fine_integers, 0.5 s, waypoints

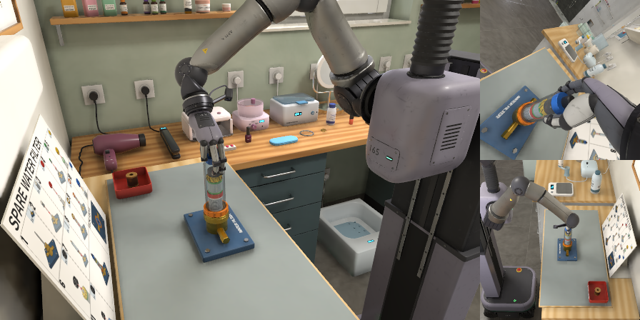R 463 -126 193, 0 0 -100, 1 100 0, 38, tips 12 13 104, 20 64 105, 5 63 105, -8 36 47. Base. Camera 652 501 533, -33 -83 -45, -93 37 -1
46252,-12641,19313,-224,-31379,-15,3819,1197,1270,10445,1973,6360,10535,488,6337,10515,-832,3625,4695,0,0,0

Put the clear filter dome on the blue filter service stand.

46241,-12618,19239,-233,-31379,12,5183,1202,312,10444,1997,7356,10533,489,7343,10527,-831,3576,4891,-13,-14,0
